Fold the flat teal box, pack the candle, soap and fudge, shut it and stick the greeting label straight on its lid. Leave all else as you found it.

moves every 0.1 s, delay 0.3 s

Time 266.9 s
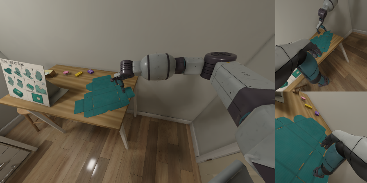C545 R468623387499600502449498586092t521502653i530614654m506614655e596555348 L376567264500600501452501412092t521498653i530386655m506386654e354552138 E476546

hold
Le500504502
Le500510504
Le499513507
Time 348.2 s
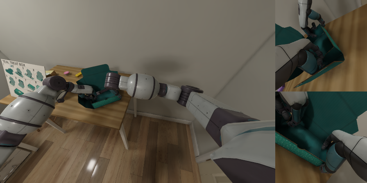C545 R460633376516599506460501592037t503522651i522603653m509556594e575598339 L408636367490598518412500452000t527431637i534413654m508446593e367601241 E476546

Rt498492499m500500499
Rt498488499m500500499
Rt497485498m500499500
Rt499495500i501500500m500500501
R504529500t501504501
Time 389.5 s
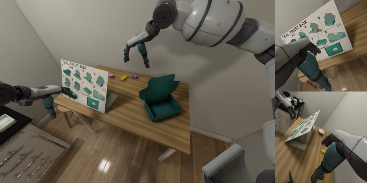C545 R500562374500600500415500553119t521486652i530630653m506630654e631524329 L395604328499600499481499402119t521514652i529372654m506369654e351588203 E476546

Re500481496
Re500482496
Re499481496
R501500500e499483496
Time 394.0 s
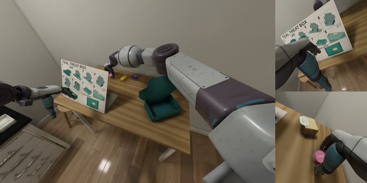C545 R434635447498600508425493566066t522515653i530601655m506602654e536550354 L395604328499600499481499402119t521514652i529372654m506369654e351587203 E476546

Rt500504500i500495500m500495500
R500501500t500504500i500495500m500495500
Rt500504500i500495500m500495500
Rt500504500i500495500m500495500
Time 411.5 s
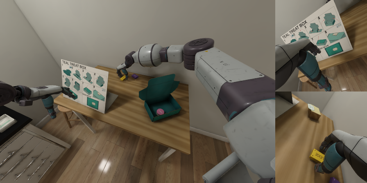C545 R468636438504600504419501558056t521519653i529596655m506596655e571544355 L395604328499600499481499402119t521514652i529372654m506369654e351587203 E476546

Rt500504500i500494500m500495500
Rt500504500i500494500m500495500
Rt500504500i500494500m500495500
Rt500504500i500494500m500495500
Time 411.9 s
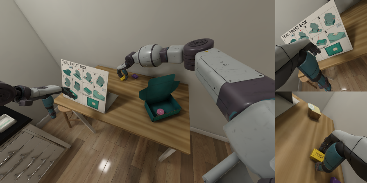C545 R468636438504600504419500558046t522523653i529590655m506590655e571544355 L395604328499600499481499402119t521514652i529372654m506369654e351587203 E476546

Rt500504500i500494500m500495500
Rt500504500i500494500m500494500
Rt500499500i500499500m500494500
Rt500503499i500497499m500499499
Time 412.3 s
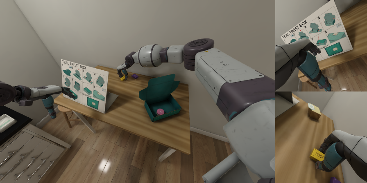C545 R468636438504600504419501558035t522528653i529583655m506584655e571544355 L395604328499600499481499402119t521514652i529372654m506369654e351587203 E476546

Rt500508499i500496499
Rt500512498i500494498m500500499
R502493500i500494498m500498499
R505481499t501511498i500492498m500496499
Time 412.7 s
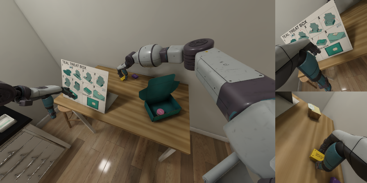C545 R468636438504600504419501558033t522527653i529580655m506581655e571544355 L395604328499600499481499402119t521514652i529372654m506369654e351588203 E476546

R517475496
R535479490500499500500e538483494
R552487486500498500500
R558490484499498500500
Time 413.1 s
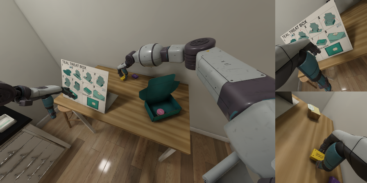C545 R469631437504600505419500558031t521529653i530580655m506581654e575541355 L395604328499600499481499402119t521514652i529372654m506369654e351587203 E476546

R558493484499498500500
R557494485499498500500e553495480
R556494485499498500500e551495478
R556493484499498500500e548496477
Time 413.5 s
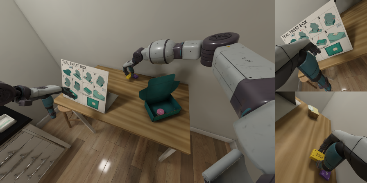C545 R491626431504600505417500556031t521529653i530580655m506581655e597537349 L395604328500600499481499402119t521514652i529372654m506369654e350587203 E476546

R557494484499498500500e548498474
R558494485499498500500e546499472
R558495484499498500500e545500470
R557493485499498500500e542500469
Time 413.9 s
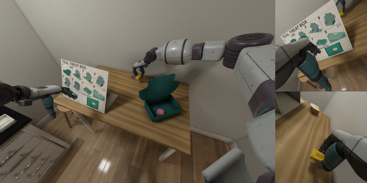C545 R514623424503600506416500554031t521529653i530580655m506581655e617535340 L395604328500600499481499402119t521514652i529372654m506369654e351587203 E476546

R557495484499498499500e540503468
R556492485499498500500e538501466
R557494484499498500500e536501465
R557493485499498500500
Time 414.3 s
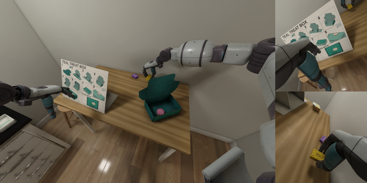C545 R534621418503600505414500552031t521529653i530580655m506581655e634536327 L395604328500600499481499402119t521514652i529372654m506369654e351587203 E476546

R557495485
R556494485499498500500
R556493485
R556493485500498500500
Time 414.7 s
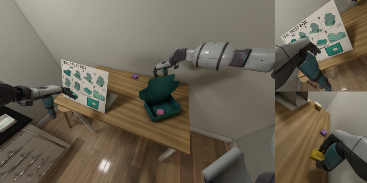C545 R556620412503600505413500549031t521529653i530580655m506581655e648537313 L395605328500600499481499402119t521514652i529372654m506369654e351588203 E476546

R555494483500498499500
R554494479499498499500
R544495470499498500500e521503459
R530496457t502511498e521504454
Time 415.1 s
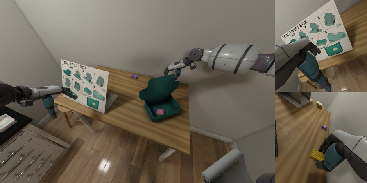C545 R582617405503600506412500547031t521529653i530580655m506581655e658538298 L395605328500600499481499402119t521514652i529372654m506369654e351588203 E476546

R516499447e520505450
R507498443500499500500e520503450
R501500441e516505451
R496500442499498500500e513504453
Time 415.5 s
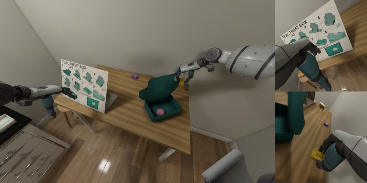C545 R595614388503600506411500545031t522529653i530580655m506581654e667538279 L395604328499600499481499402119t521514652i529372654m506369654e350587203 E476546

R486501446e509502462
R471501454499498500500e505500477
R457502464499498500500
R450502472499498500500
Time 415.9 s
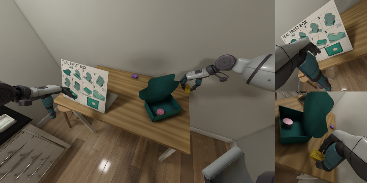C545 R594615366503600506410500544031t522529653i530580655m506581654e673540260 L395604328499600499481499402119t521514652i529372654m506369654e350587203 E476546

R447502476499498500500
R446502477499498500500e496499523
R450502479500498501500e494502525
R458501482500498501500
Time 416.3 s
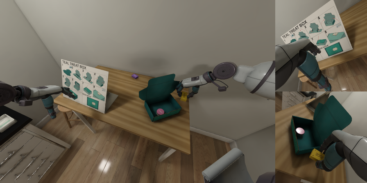C545 R575615353504600505409501541031t522529653i530580655m506581654e673538262 L395604328499600499481499402119t521514652i529372654m506369654e351587203 E476546

R472501488
R487501494
hold
hold
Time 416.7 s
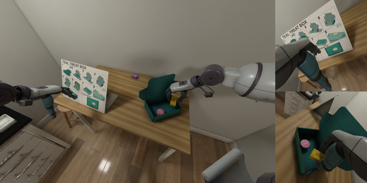C545 R558616346503600505408501539031t522529653i530580655m506581654e670538271 L395605328499600499481499402119t521514652i529372654m506369654e351588203 E476546

hold
R500507501
R500514501
R500522501500499500500
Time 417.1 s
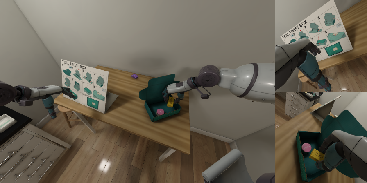C545 R557616346503600505408501539031t522529653i530580655m506581654e670538272 L395605328499600499481499402119t521514652i529372654m506369654e350588203 E476546

R500525502
R501527501
R501526501
R500523499
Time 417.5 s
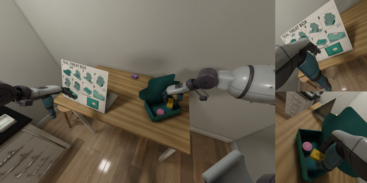C545 R557623346503600505408501538031t522529653i530580655m506581654e669538274 L395605328499600499481499402119t521514652i529372654m506369654e351588203 E476546

R499519500
R500514500
R500509500
hold
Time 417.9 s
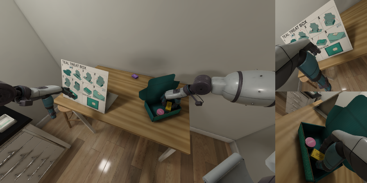C545 R557633346503600505408501538031t522529653i530580655m506581654e668538278 L395605328499600499481499402119t521514652i529372654m506369654e351588203 E476546

hold
hold
hold
R500500500t501508499i500495499m500498500
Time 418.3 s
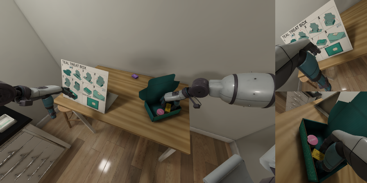C545 R557636346503600505408501538031t522529653i530580655m506581654e668538279 L395605328499600499481499402119t521514652i529372654m506369654e351588203 E476546

Rt500503500i500498500m500499500
Rt500499500i500501500m500500499
Rm500501500
Rt500499500m500501500
Ri500501500m500501500
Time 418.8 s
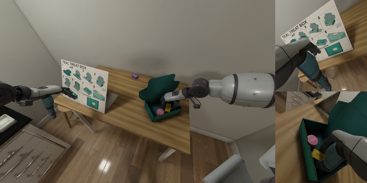C545 R557636346503600505408501538033t522528654i530581655m505581655e668538279 L395605328499600499481499402119t521514652i529372654m506369654e351588203 E476546

Rt500497500i500503500m500503500
Rt500494500i500508500m500508500
Rt500496500i500508500
Rt500499500
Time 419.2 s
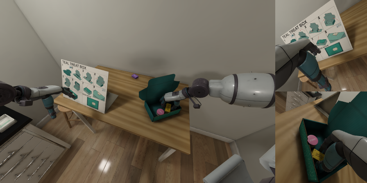C545 R557636346503600505408501538036t521526654i530583655m505583655e668538279 L395605328499600499481499402119t521514652i529372654m506369654e351588203 E476546

Rt500502500
Rt500503500
hold
hold
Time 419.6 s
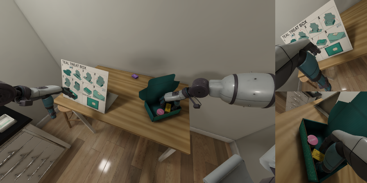C545 R557636346503600505408501538046t522525654i530591655m505590655e668538279 L395605328499600499481499402119t521514652i529372654m506369654e351588203 E476546

R500497500
R500480500e502501490
R500461500e506502484
R500450500
R500452500
R500470500
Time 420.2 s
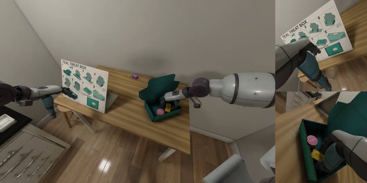C545 R557631346503600505408500538045t522525654i530591655m505590655e669538275 L395604328499600499481499402119t521514652i529372654m506369654e351588203 E476546

R500488500
hold
hold
hold
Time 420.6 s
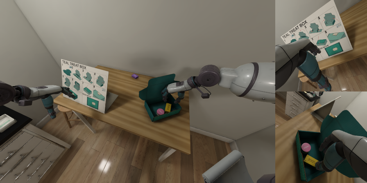C545 R557615346503600505408500538045t521525654i530591655m505590655e670538272 L395604328499600499481499402119t521514652i529372654m506369654e351587203 E476546

R500485500t500498500i500502500m500503500
R500467501t500494500i500506500m500506500
R500448501t500491500i500509500m500509500e502504494
R500439500t500489500i500510500m500510500
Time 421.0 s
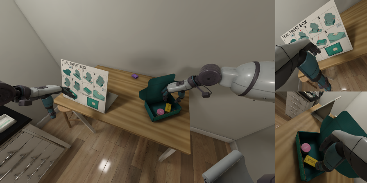C545 R557615346503600505408501538045t521525654i530591655m505591655e670537271 L395604328499600499481499402119t521514652i529372654m506369654e351587203 E476546

R500433500t500489500i500511500m500511500
R500434501t500489500i500511500m500511500
R497434505t500489500i500511500m500511500
R492439512500502499500t500488500i500511500m500511500
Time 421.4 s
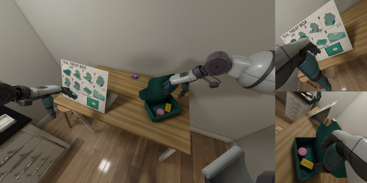C545 R557590346502600506408500538069t521513654i530603655m505603655e671538269 L395604328499600499481499402119t521514652i529372654m506369654e351587203 E476546

R482457529500504499500t500489499i500510499m501510499
R471477546501506500500
R465492557501506500500t500497500m500503500
R463498559502507500500
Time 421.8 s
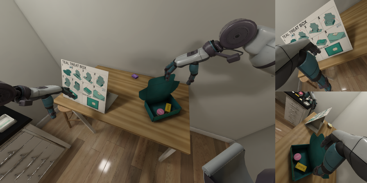C545 R555568349503600506408500540095t521500654i530616655m505616655e668536278 L395604328499600499481499402119t521514652i529372654m506369654e350587203 E476546

R463501558502507500500e468490555
R464501557503507500500e466489551
R464500557503507500500e464488548
R464502558503507500500e461491546
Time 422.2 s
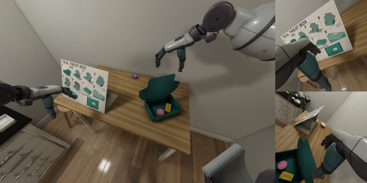C545 R542564371504600506412500548104t521496653i530620654m506620655e656532301 L395604328499600499481499402119t521514652i529372654m506369654e351587203 E476546

R463501559503507500500e459492544
R463502559503507500500e458493541
R464502558503507500500e457493538
R464501558503507500500e453494537
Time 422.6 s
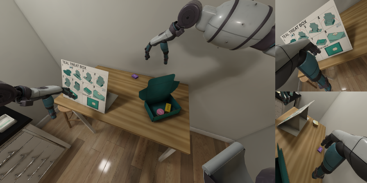C545 R527564397505600508418499557104t521496653i530620654m506620655e641528320 L395604328499600499481499402119t521514652i529372654m506369654e351587203 E476546

R464501558503507500500e451495535
R464503558504507500500e449496533
R466514554504507499500e452500528
R470525548503506499500e457506523
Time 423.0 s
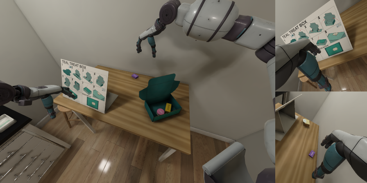C545 R514564417505599509423499563104t521496653i530620654m506620655e622525336 L395604328499600499481499402119t521514652i529372654m506369654e351587203 E476546

R481544531502504500500e475514513
R492560515e490521506
R500569504e502526500
R502570500e502527500
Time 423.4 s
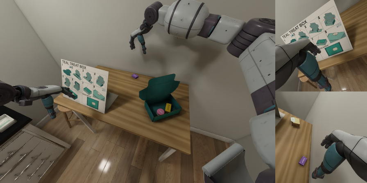C545 R501573439507599510429498570104t521496653i530621654m506620655e605527345 L395604328499600499481499402119t521514652i529372654m506369654e351587203 E476546

R501571499e502527499
R500567500e498526500
R499558500501500500500e497523500
R500545499e496517501
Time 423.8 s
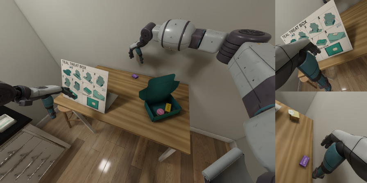C545 R501600440507599511429497570104t521496653i530621654m506620655e604537346 L395604328499600499481499402119t521514652i529372654m506369654e350587203 E476546

R501526499
hold
R500499500
R500500500
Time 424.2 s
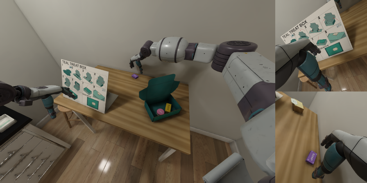C545 R501619440507599512429497570104t521496653i530621654m506620655e603544346 L395604328499600499481499402119t521514652i529372654m506369654e351587203 E476546

hold
R497504503t500502500i500495500m500497500
R493509507t500504500i500494500m500495500
R489517510500501500500i500494500
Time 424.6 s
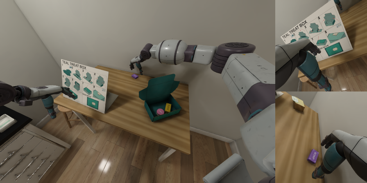C545 R501619440507599512429496570104t521496653i530621654m506620655e603544346 L395604328499600499481499402119t521514652i529372654m506369654e351587203 E476546

R487523511t500504500i500494501m500495500
R489527509t500504500i500494501m500495500
R493526506i500495500m500495500
R498524502t500503500m500495500
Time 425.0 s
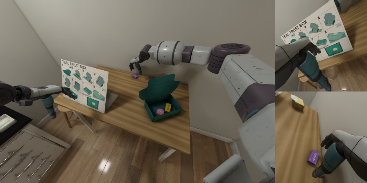C545 R498624443507599512430497571095t521500654i530614654m506616655e597548348 L395604328499600499481499402119t521514652i529372654m506369654e351587203 E476546

R500519500t500503500i500497500m500495500e496506501
R501513500t500503500i500495500m500495500
Rt500503500m500495500
Rt500503500i500496500m500495500
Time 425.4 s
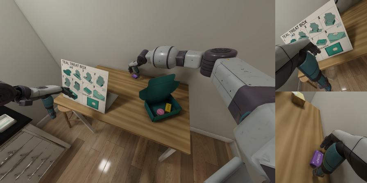C545 R495634445507599512430497571084t522504654i530608655m506609655e594552349 L395604328499600499481499402119t521514652i529372654m506369654e351588203 E476546

Rt500503500i500495500m500495500
Rt500503500i500495500m500495500
Rt500504500i500495500m500495500
Ri500495500m500495500
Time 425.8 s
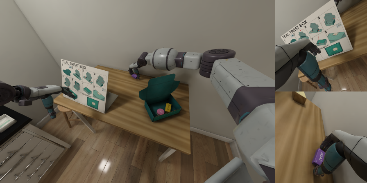C545 R496636445507599512430496571075t522508654i530603655m506603655e593552349 L395604328499600499481499402119t521514652i529372654m506369654e351587203 E476546

Rt500504500i500495500m500495500
Rt500504500i500495500m500494500
Rt500504500i500495500m500494500
Rt500500499i500498500m500498500
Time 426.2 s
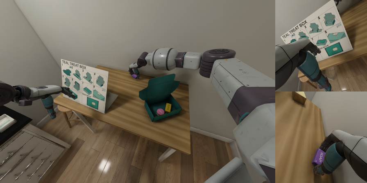C545 R496636445507599512430496571064t522511654i530596655m506597655e593552349 L395604328499600499481499402119t521514652i529372654m506369654e351587203 E476546

Rt500504499i500498499
Rt500508499i500497499m500499499
Rt500511500i500495499m500498499
Rm500497499
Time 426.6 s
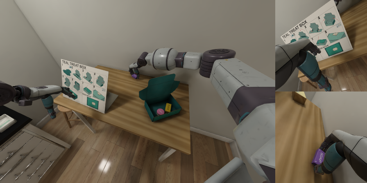C545 R496636445507599512430496571060t522512653i530592655m506593655e593552349 L395604328499600499481499402119t521514652i529372654m506369654e351587203 E476546

R500498500t500511500i500492499m500495499
R502488498
R507477495500499500500
R522475485500497500500
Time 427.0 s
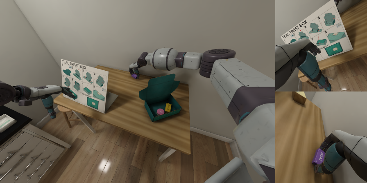C545 R496636445507599512430496571058t522514653i530592654m506593655e594552349 L395604328499600499481499402119t521514652i529372654m506369654e351587203 E476546

R537481475499494501500e545487483
R547489469499493501500e554489476
R549492468499493501500e552491474
R548495467499493500500e549494472
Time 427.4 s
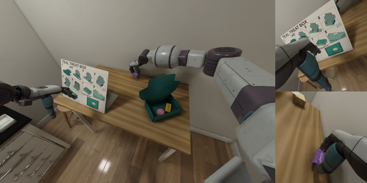C545 R501628441507599513428496569057t521514653i530592654m506592655e605548345 L395604328500600499481499402119t521514652i529372654m506369654e351587203 E476546

R548494468499492500500e548494469
R547494468499492500500e545495468
R548494468498492501500e544492466
R548495467498492501500
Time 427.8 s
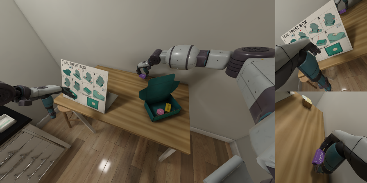C545 R522625426505599513420496560057t521514653i530592654m506592655e625545334 L395604328500600499481499402119t521514652i529372654m506369654e351587203 E476546

R549494468499492500500
R548494468499493500500
R548494468498493500500
R548495467498492501500
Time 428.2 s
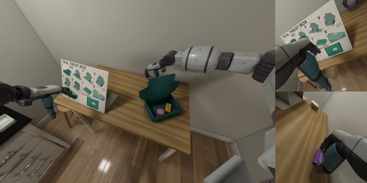C545 R538622415503599513415495553057t521514653i530592654m506592655e642542319 L395604328500600499481499402119t521514652i529372654m506369654e351587203 E476546

R548495467499492501500
R548494468499492500500
R548494468498493500500
R548494468498493500500
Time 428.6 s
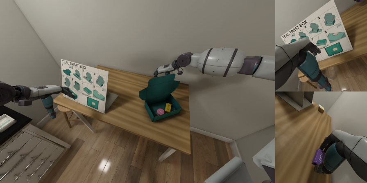C545 R560620400501599514410495542057t521514653i530592654m506592655e655540303 L395604328500600499481499402119t521514652i529372654m506369654e351587203 E476546

R548494468499492501500
R548494468499492501500
R548494468499492500500e517494458
R545494465499492500500e515498458
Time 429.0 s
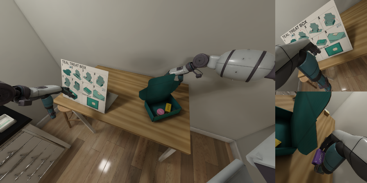C545 R578617387499599513406495533057t521514653i530592654m506592655e665536285 L395604328500600499481499402119t521514652i529372654m506369654e351587203 E476546

R536495464499491500500
R506496467498490501500
R473501471498490500500
R451501478499491500500
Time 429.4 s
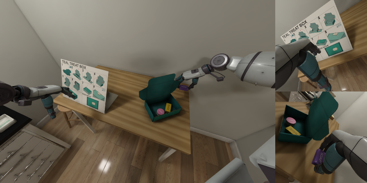C545 R594615375498599513403494524057t521514653i530591654m506592655e671534268 L395604328500600499481499402119t521514652i529372654m506369654e351587203 E476546

R445502482499492500500
R445501483499492500500
R446501483499492501500
R446501483499493501500
